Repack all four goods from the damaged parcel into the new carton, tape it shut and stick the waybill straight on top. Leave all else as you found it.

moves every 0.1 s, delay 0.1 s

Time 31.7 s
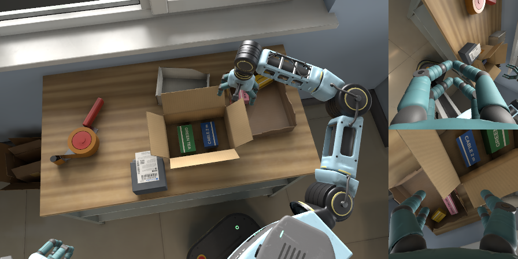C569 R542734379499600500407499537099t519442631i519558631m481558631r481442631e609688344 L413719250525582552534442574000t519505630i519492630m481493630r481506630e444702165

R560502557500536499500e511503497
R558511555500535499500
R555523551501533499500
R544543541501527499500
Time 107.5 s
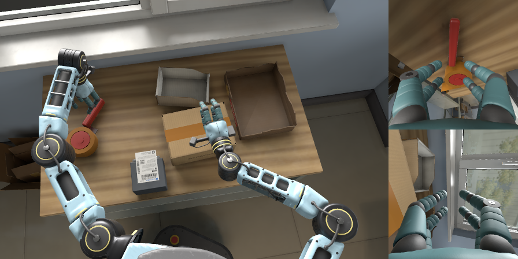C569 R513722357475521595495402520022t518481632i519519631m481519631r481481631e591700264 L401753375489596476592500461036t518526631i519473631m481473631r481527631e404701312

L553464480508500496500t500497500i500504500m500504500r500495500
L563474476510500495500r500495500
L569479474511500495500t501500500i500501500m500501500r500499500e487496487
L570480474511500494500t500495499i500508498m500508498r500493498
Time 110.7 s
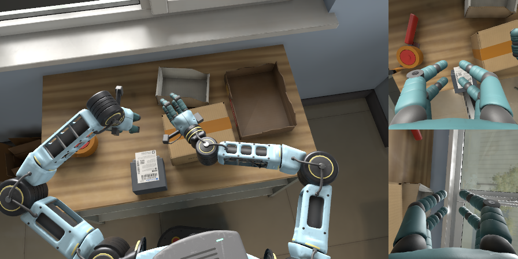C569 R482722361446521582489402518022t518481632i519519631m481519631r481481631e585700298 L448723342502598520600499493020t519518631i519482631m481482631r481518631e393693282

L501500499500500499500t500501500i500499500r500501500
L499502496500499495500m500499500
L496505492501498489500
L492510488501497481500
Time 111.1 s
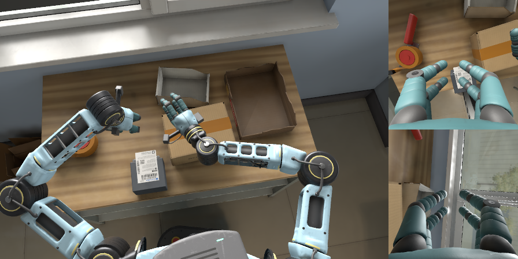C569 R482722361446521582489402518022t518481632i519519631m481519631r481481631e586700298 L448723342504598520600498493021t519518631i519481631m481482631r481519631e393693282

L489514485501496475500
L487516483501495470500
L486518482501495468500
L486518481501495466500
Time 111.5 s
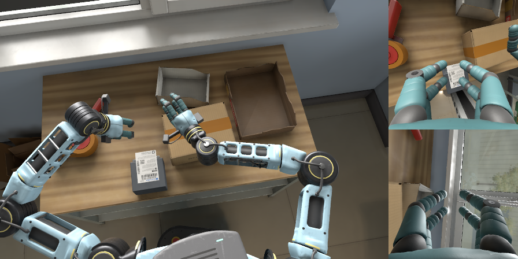C569 R482722361446521582489402518022t518481632i519519631m481519631r481481631e586700298 L444729337533592522594466498021t519519631i519481631m481481631r481519631e383700262

L486519480501495465500
L486520480501495465500
Re499500501 L486520480501494465500e499508451
L486520481501494466500e502509459
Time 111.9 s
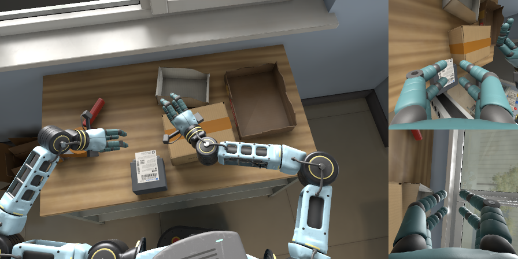C569 R482722361446521582489402518022t518481632i519519631m481519631r481481631e586700298 L441734331563574525576435502022t519519631i519481631m481481631r481519631e380702246

L487520481501494466500e504512468
L487521482501495467500e503510477
L489522484501495469500e503511486
L493528491501496475500
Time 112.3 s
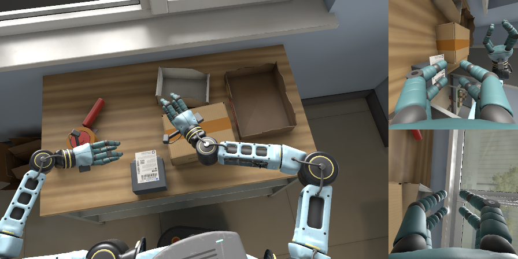C569 R482722361446521582489402518022t518481632i519519631m481519631r481481631e586700298 L436741325586542530542410505022t519519631i519481631m481481631r481519631e381706233

L498535500501497481500
L503543509
L506545515500499496500e496497546
L507543517e498494550
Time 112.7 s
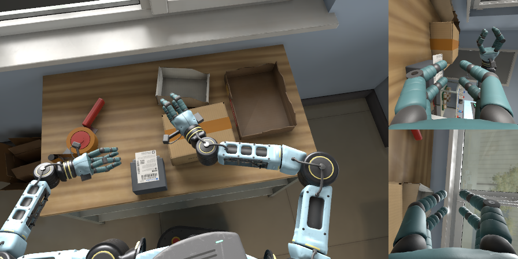C569 R482722361446521582489402518022t518481632i519519631m481519631r481481631e586700298 L435752324592518534517402506022t519519631i519481631m481481631r481519631e381709237

L508537515500500500500
L506524509
hold
hold
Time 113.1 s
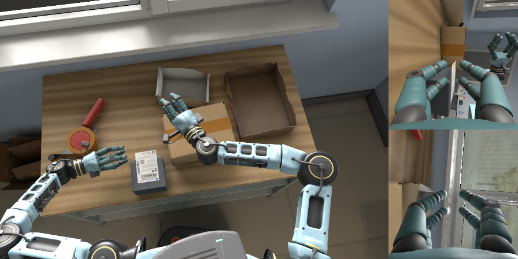C569 R482722362446521582489402518022t518481632i519519631m481519631r481481631e586700298 L437766330593517534516401506022t519519631i519481631m481481631r481519631e381707253

hold
hold
L509498503
L517498506500499501500
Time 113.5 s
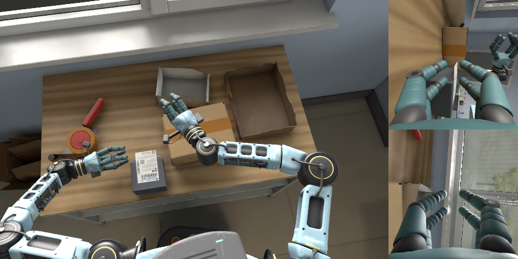C569 R482722361446521582489402518022t518481632i519519631m481519631r481481631e586700298 L437767330592517534516401506022t519519631i519481631m481481631r481519631e381707253

L523499508
L523499507t500494500i500505500m500505500r500495500
L521499506
L519499505t500494500i500505500m500505500r500495500
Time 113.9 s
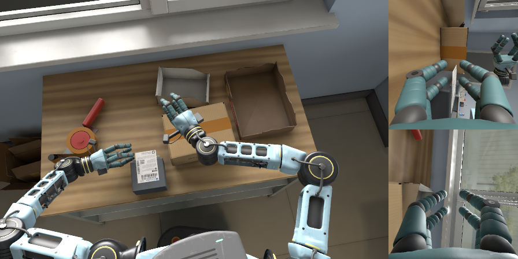C569 R482722361446521582489402518022t518481632i519519631m481519631r481481631e586700298 L443767333592518535517402506020t519518631i519482631m481481631r481518631e382707256

L513499504t500494500i500505500m500505500r500495500
Lt500494500i500505500m500505500r500495500
Lt500494500i500505500m500505500r500495500
Lt500494500i500505500m500505500r500495500
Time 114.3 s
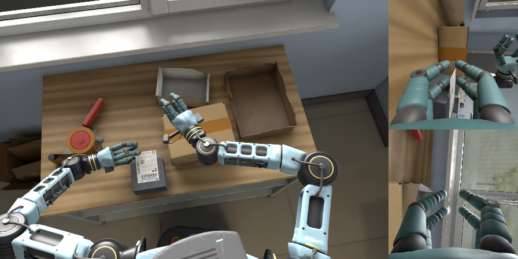C569 R482722361446521582489402518022t518481632i519519631m481519631r481481631e586700298 L448767335592518535517402506004t519509631i519489631m481488631r481511631e382708258

Li500505500m500505500r500495500
Li500505500m500505500r500495500
Lt500495498i500506498m500505498r500495498
Li500506497
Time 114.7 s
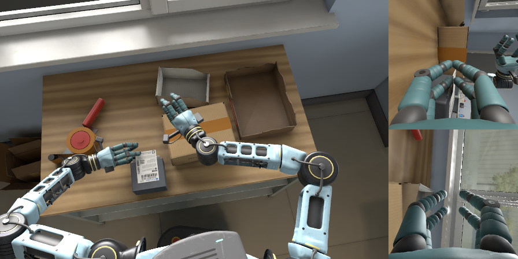C569 R482722361446521582489402518022t518481632i519519631m481519631r481481631e586700298 L448767335592518535517402506000t519505632i519492632m481492631r481507632e382708258

Lt500494497i500507497m500506497r500494497
hold
hold
R504500494496501498500t500503499i500497499m500498499r500502499 L501491496t500495498
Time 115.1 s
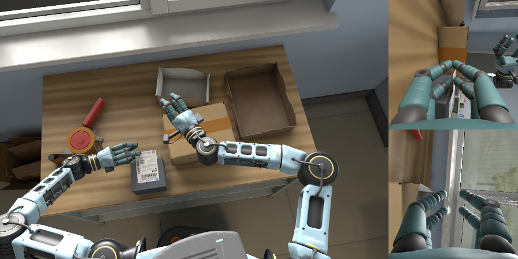C569 R482722361446521582489402518022t518481632i519519631m481519631r481481631e586700298 L448767335592518535517402506000t519504631i519492632m481493631r481507631e382708258

R508500490491502496500t500506498i500492498m500492498r500507498 L502482492i500506497
R513501484485504494500t500502500i500498500m500498500r500502500 L502474487t500496498
R517502480481505492500t500504498i500494498m500494498r500506498 L503470483
R520503476477506490500t501500500i500499500m500500501r500500501 L505465479i500505497m500506498
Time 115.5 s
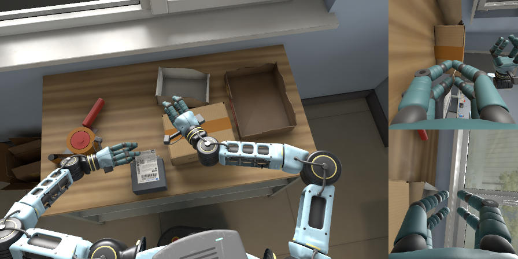C569 R484723359449530580486405527013t518485630i519514630m481514630r481485630e587696298 L448762333592518536517402506000t519504631i519492631m481492631r481506631e381707253

R522503474475506488500t500504499i500494498m500494498r500506498e502468493 L506462478
R523504474473506488500t500499501i500500501m500500501r500500501e501471493 L508458482t500497498i500505498e499492469
R523505474472506488500t500503499i500495498m500494498r500506498e499476494 L512456488500500500500
R523505473471507488500t500498501i500504502m500504502r500497502 L525460508499499502500
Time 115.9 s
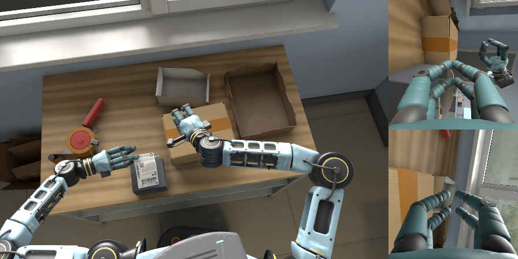C569 R491725350460558571477418553008t518487630i519511629m481511629r481488629e588686295 L450749326592518536517402506000t519504631i519491631m481493631r481506631e380706240

R524505473471507487500 L539467529499499503500
R523505474471507487500 L548476544498498503500t500497499i500505498
R523505475471507487500 L552482551498498503500
R522505475471506488500m500501500 L553488552498497504500
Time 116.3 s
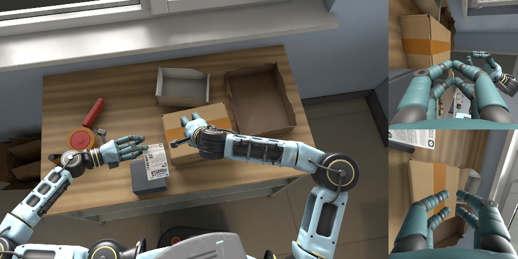C569 R500727341475583549473445579013t518485631i519514631m481514631r481486631e588681294 L461737333591522536520402508000t519504631i519492631m481493631r481506631e380704247

R522505474472506488500r500499500 L554492553499497504500i500504498
R521504475474506489500 L554498553499496504500
R519504478477506490500 L553502552499496504500
R516504482481505492500e491499502 L547505545499496504500t500498499
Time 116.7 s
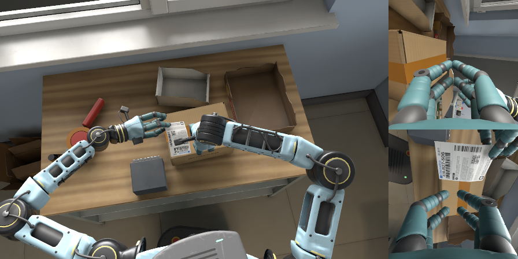C569 R508730330492598517474482595014t518485631i519515631m481515631r481485631e584681295 L482735355588527538525404511000t519504631i519492631m481493631r481506631e389705277

R512504487485503493500e493499501 L538506536499497504500e530493545
R508502491491502496500e496501501 L523505521500498503500e521493528
R503500495496501498500
L503501502
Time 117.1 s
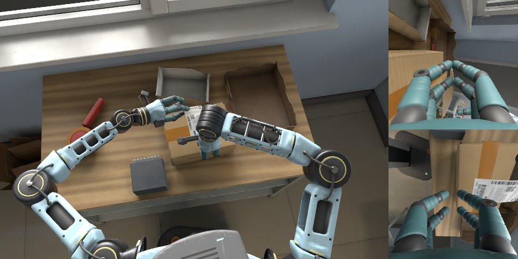C569 R512731326499600501477499597014t518485631i519515631m481515631r481485631e583681295 L493736366587531539528405513000t519505631i519492631m481493631r481506631e396703287

hold
hold
hold
hold
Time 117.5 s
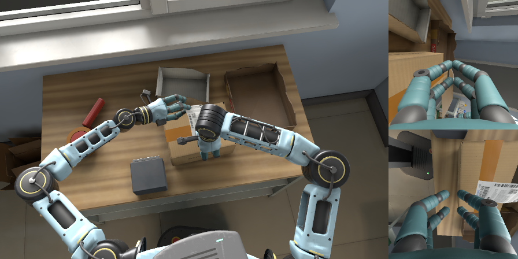C569 R512731326500600500478500597014t518485631i519515631m481515631r481485631e583681295 L494737367586531540528405513000t519505631i519492631m481493631r481506631e397703288

L500500499
Lm500504498
L500500499
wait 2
R501500501 L502500499i500503498
R499504511 L508504500498504501500
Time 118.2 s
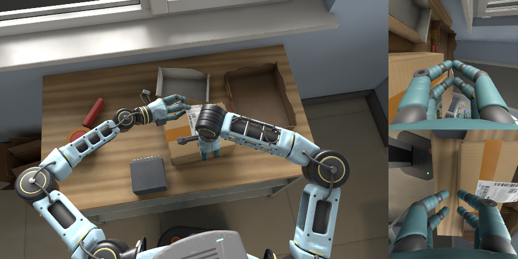C569 R512731326500600500478500597014t518485631i519515631m481515631r481485631e583681295 L494737367586531540528405513000t519505631i519492631m481493631r481506631e397703288

R497509524 L514509500496508503500
R495515537 L516516501496509503500
R494519543 L512521501497507503500
R495524535 L506523500
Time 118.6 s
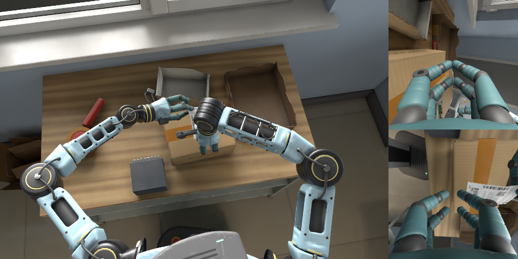C569 R511735335500600499478501597014t518485631i519515631m481515631r481485631e576685298 L498741367588535532532406514000t519504631i519491630m481493631r481506631e402705293

R497528523 L500522499499502501500
R499530511 L495521498500501500500
R500530504e496511503 L493518498r500496498
R499528500 L493512497
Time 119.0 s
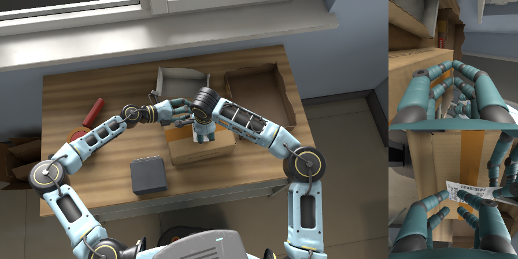C569 R510745344500600499478501597014t518485631i519515631m481515631r481485631e572690300 L498749367589536529533407514000t519504631i519491630m481493631r481506631e402709293

R497525498 L494505494
R497521497 L496501493
R498517498 L497499493
R499513498
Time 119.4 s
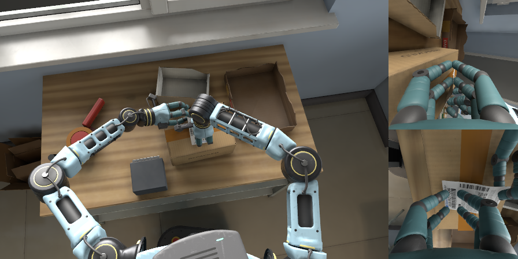C569 R508753343500600500478500597014t518485631i519515631m481515631r481485631e572694300 L495752366589536529533407514000t519504631i519491630m481493631r481506631e401710292

R500510499 L500499496
R501508499
R501506499
hold
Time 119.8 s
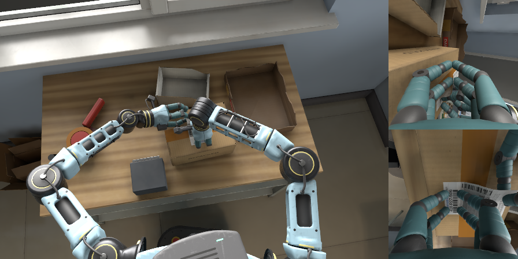C569 R508756343500600500478500597013t518485631i519514631m481515631r481485631e571695300 L495752365589536529533407514000t519504631i519491630m481493631r481506631e400710291

R501505499i500501500
hold
hold
Ri500501501
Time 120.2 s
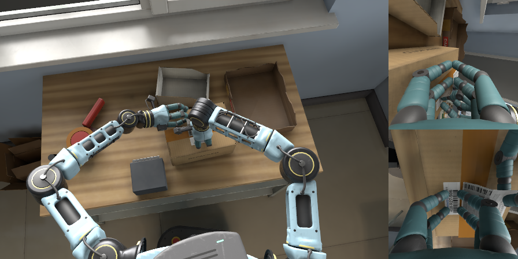C569 R508757343500600500478500597013t518485631i519515631m481515631r481485631e571695300 L495752364589536529533407514000t519504631i519491630m481493631r481506631e400710291

Rm500500501 L500499500t500500499i500502499m500503498r500497498
Rt500499501 L500497501t500507500i500497500m500497500r500503500
Ri500502501 L500496501t500514500i500490500m500491500r500509500
Rr500499501 L500496501t500514501i500489501m500490501r500511501
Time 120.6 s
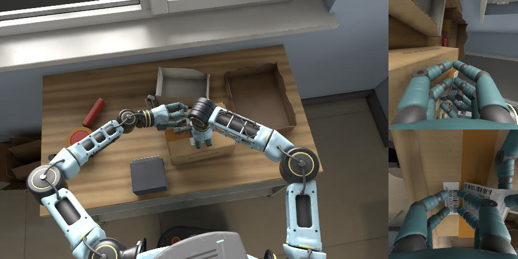C569 R508756343500600500478500597013t518485631i519515631m481515631r481485631e571695300 L495751365589536529533407514006t519511631i519489630m481490631r481509631e400710291

L500497502t500509500i500492501m500490500
L500497502t500503500m500493500
L499498502i500499500r500502500
L499499501t500499500
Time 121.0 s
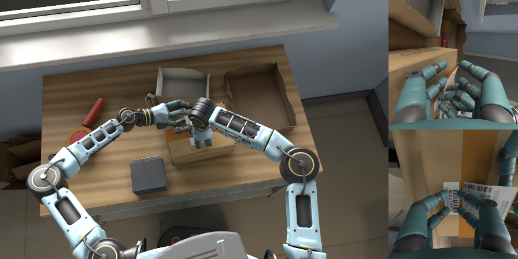C569 R508756343500600500478500597014t518485631i519515631m481515631r481485631e571695300 L495750366589536529533407514022t519519631i519481631m481481631r481517631e401709292

L499499502i500501500
hold
Rt501498501 L499499502t500499500m500501499
L499500502t500499500i500501500m500502499
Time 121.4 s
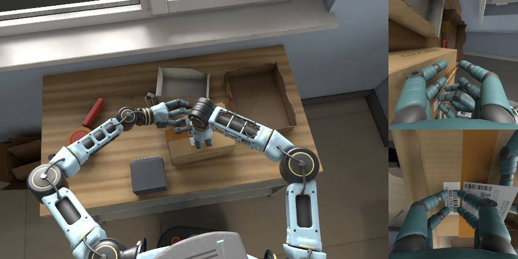C569 R508756343500600500477500597014t518485631i519515631m481515631r481485631e571695300 L495750366589536529533407514020t519518631i519482631m481479632r481518631e401709292

Ri500502500 L499500503m500504499r500499500
Rr500498501 Lm500505499
L499499503m500506499
Ri500501500
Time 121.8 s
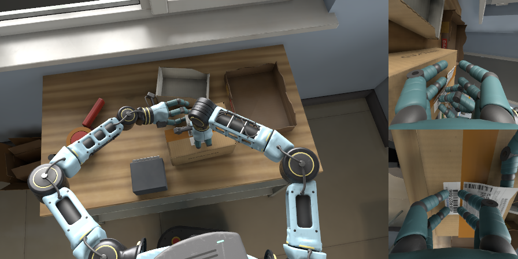C569 R508756343500600500478500597015t519485631i519516631m481515631r481485631e571695300 L495750367589536529533407514019t519517631i519482631m481479632r481517631e401710292

Ri500499500 L499499503m500506498
Rt500498500 L498499503m500506498
L498499503m500507498
Rt500497500r500497501 L498499503
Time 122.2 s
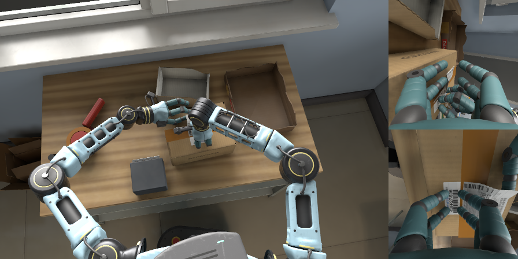C569 R508756343500600500478500597015t519485631i519516631m481515631r481485631e571695300 L495750367589536529533407514019t519517631i519482631m481480631r481517631e402710293

Ri500499500m500501500 L498499504m500507498
Lm500507498
Rt500499501 L498499504m500507498
Rt500499500i500498499m500499499r500500501 Lm500501500
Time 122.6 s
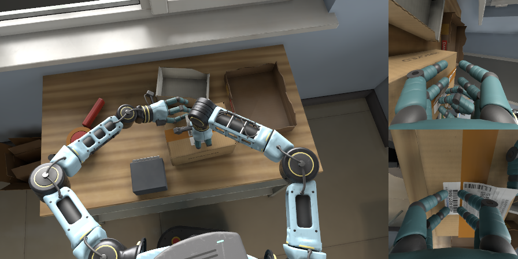C569 R508756343500600500478500597016t519483631i519515631m481515631r481485631e571695300 L494750369589536529533407514019t519517631i519482631m481486630r481517631e402710293

Rt500503499i500493498m500494498r500506498 L501500501m500497501
Rt500507498i500489496m500489496r500511496 Lm500496501
Rt500508497i500488495m500488495r500513495
Rm500491497
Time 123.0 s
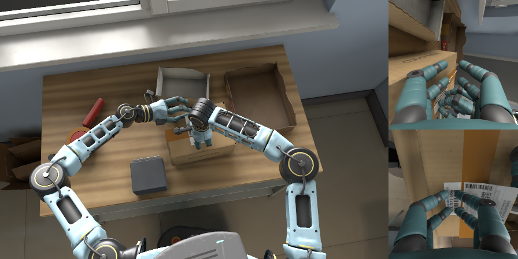C569 R508757343500600500478500597002t519488629i519506628m481507628r481493628e571695300 L494750369589536529533407514019t519517631i519482631m481484631r481517631e402710293

Rt500496502i500509503m500508503r500492503
Rt500493504
Rt500492504
Rm500508503r500492503 L499497505t500506500i500494500m500494500r500506500
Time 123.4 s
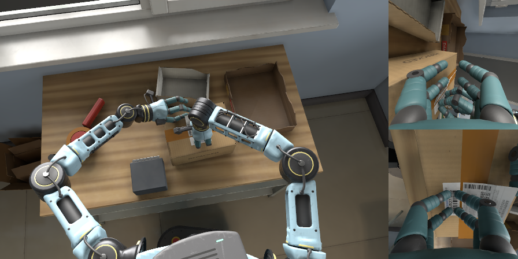C569 R508757344500600500478500597007t519489629i519511629m481510629r481490629e571695300 L494750369589536529533407514019t519517631i519482631m481483631r481517631e402710293

Rt500492503i500505502m500507502r500493502 L497492515
R501496500t500488503i500509502m500511502r500488502 L491486523t500510500i500490500m500490500r500510500
R499482504t500487503m500512502r500488502 L484480527i500493500r500508500
R494476516t500488502m500507501 L476473527t500504500
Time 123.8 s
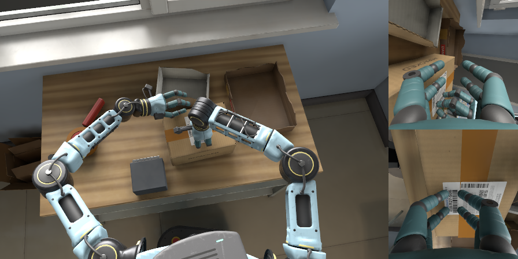C569 R508756344500600500478500597020t519481632i519518631m481518631r481482631e571695300 L492747375589536529533407514034t519526631i519475631m481476631r481524631e404709295

R485481532t500499500i500501500m500500499r500499500 L469467525
R482498536t500505498i500499499m500497499r500503499 L467467522
R486515527t500506498i500498499 L469470520
R493523514 L478478515
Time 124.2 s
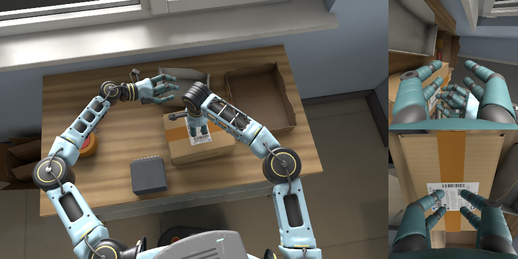C569 R503751354500600499478501597026t519478632i519520631m481521631r481479631e560695300 L481737384589536529533407514040t519528631i519472631m481472631r481528631e406706296

R500521505
R502514500t500501500r500501500
R502508498
R502505499i500499500m500499500
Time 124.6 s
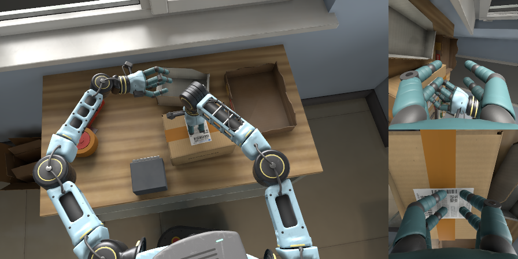C569 R502757356500600500478500597022t519481631i519520631m481520631r481481631e554699300 L477732387589536529533407514040t519528631i519472631m481472631r481528631e407704298

R501498500t500503499i500493499m500493499r500505499
R504492500t500506498i500489497m500489497r500510497
R510488501
R515490500t500497501i500504501m500504501r500496501e510492502
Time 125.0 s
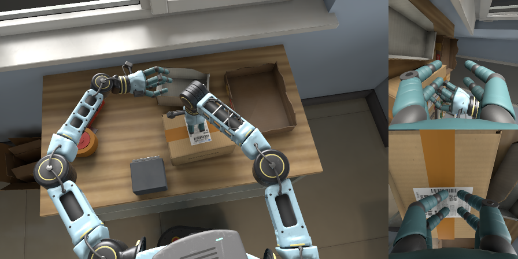C569 R502756357500600500478500597012t519485630i519513629m481513629r481487629e554699300 L477733388589536529533407514040t519528631i519472631m481472631r481528631e407705298

R517498501
R515507501
R509513501
R504513499
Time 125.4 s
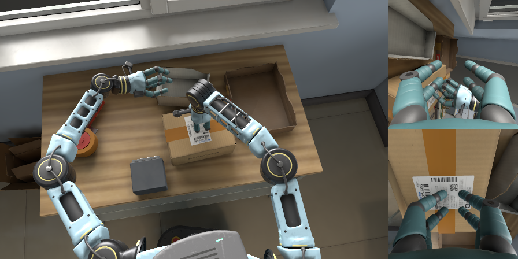C569 R508755358500600500478500597020t519481631i519518631m481518631r481482631e558697300 L477732387589536529533407514040t519528631i519472631m481472631r481528631e407704298

R501510498
hold
R501509499
Ri500501501
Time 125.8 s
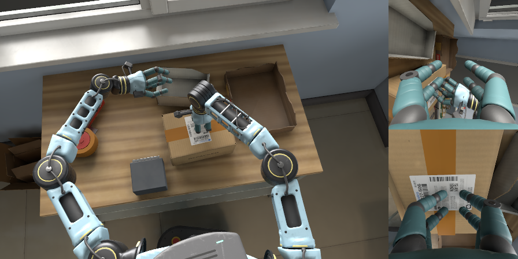C569 R508757358500600501478499597021t519482630i519519631m481519631r481482630e559698300 L477732387589536529533407514040t519528631i519472631m481472631r481528631e407704298

Rt500499501m500500501r500498501
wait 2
Rr500498502
hold
Rt500498501m500500501 L501500501
Rr500497501
R501509499 L501500501
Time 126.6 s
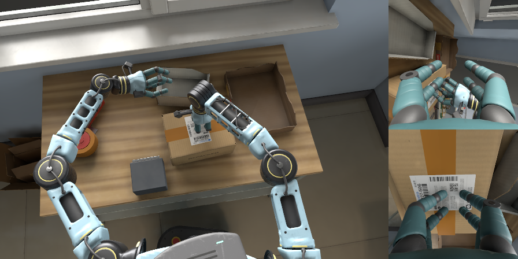C569 R508757358500600500478500597021t519482631i519519631m481519631r481482631e558698300 L477732387589536529533407514040t519528631i519472631m481472631r481528631e407705298

hold
Ri500502501m500500501r500497501
hold
R501506499t499491501i500508501m500506501r500490501
R501493499t499480501i500519501m500517501r500479501
R503476498t500478500i500522500m500520500r500476500
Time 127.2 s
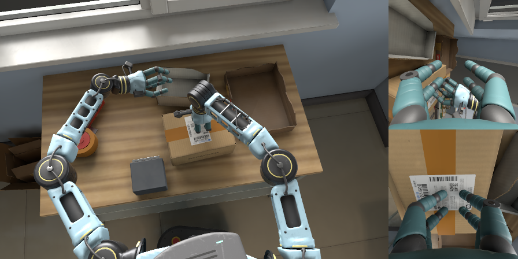C569 R508757358500600500478500597021t519481631i519519631m481519631r481482631e558698300 L477732387589536529533407514040t519528631i519472631m481472631r481528631e407705298

R509457497t500483499i500518499m500518499r500483499
R519446494t500499499i500504499m500505499r500498499
R533450491t500505500i500497500m500498500r500505500e531473497
R546459489t500507500i500495500 Le502496502
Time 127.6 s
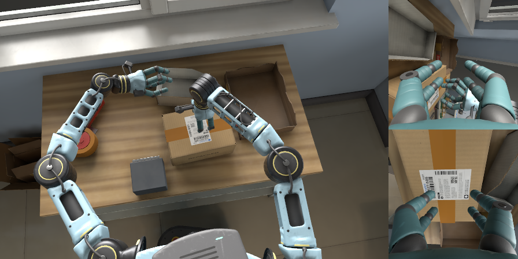C569 R510745358500600500478500597063t518460631i519539631m481538631r481461631e562693300 L477733388589536529533407514040t519528631i519472631m481472631r481528631e407705298

R556469488i500496500r500504500
R561475488m500498500
R562478487
R561479487e547491484
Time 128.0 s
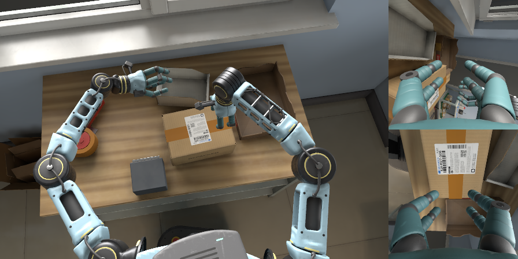C569 R528733354500600501478499597051t518467631i519534631m481534631r481466631e580686297 L477733387589536529533407514040t519528631i519472631m481472631r481528631e407703298

R555481488
R546484490
R530490493
hold
